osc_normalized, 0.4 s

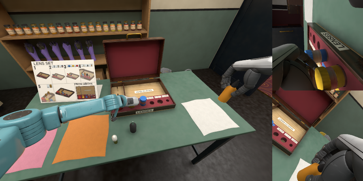R 375 -359 353, 0 0 -100, 100 0 0, 24, tips 15 27 124, 21 65 125, 4 66 125. L 588 -17 88, 71 4 -70, -6 100 -1, 29, tips 13 -17 124, 15 -76 125, 6 -45 63. Base. Head -5 42. Camera 130 -7 594, 74 -6 -67, -9 -100 0

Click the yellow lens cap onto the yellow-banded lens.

[0.000, 0.000, 0.000, 0.000, 0.000, 0.000, 0.81, 0.000, 0.000, 0.000, 0.000, 0.000, 0.000, 0.000, 0.000, 0.000, 0.000, 0.004, 0.048, 0.000, 0.000, 0.000, 0.72, 0.000, 0.000, 0.000, 0.000, 0.000, 0.000, 0.000, 0.000, 0.000, 0.000, 0.000, 0.000, 0.000, 0.000]
